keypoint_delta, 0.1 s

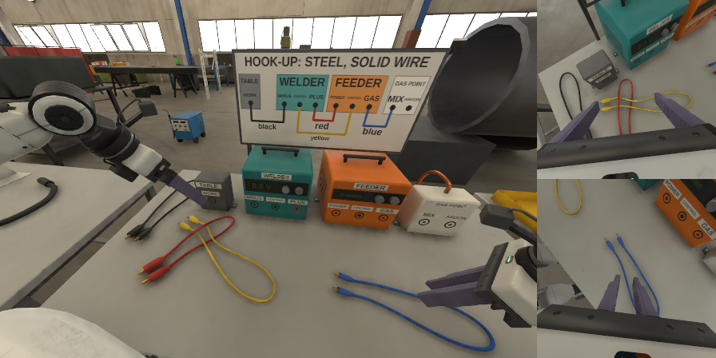R 327 389 166, -18 95 27, 82 0 57, 29. L -223 290 372, 27 88 40, 83 0 -56, 128. Base. Head 26 35. Camera 527, 0 57 82, 100 0 0

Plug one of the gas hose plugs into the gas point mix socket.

R463521542500502476486502492 L500500500500500500500501500 B500500500
